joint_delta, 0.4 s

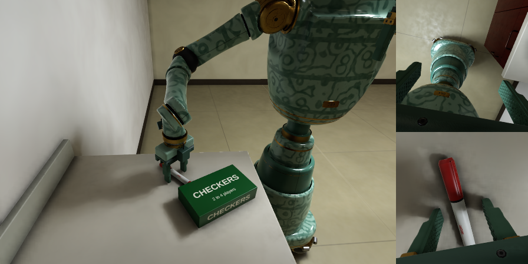R joints -12 59 7 91 89 -98 -16, 308 -554 12, -2 -1 -100, -68 74 1, 56. L joints 128 8 -98 99 154 -100 118, 347 -32 384, 0 0 -100, 0 -100 0, 110. Torso joints 404. Camera 825 -542 500, -83 9 -54, 8 100 3

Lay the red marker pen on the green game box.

R498500501501499501496444
